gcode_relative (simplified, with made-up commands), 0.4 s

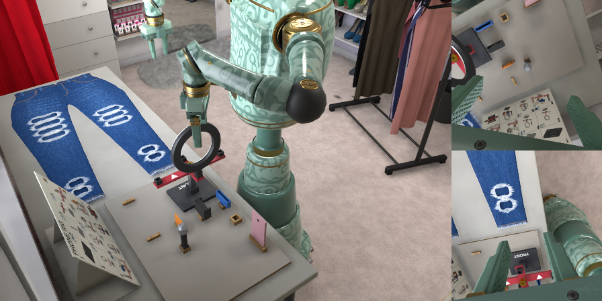R 340 -312 460, 0 0 -100, -96 -29 0, 41. L 348 304 497, -1 0 -100, 40 92 0, 103. Base. Camera 565 1206 1144, -24 -75 -61, -95 32 -2

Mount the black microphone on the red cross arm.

T2 G91 G1 X8.8 Y-2.5 Z-37.6 A-0.2 B0.2 C-16.6 S97.5
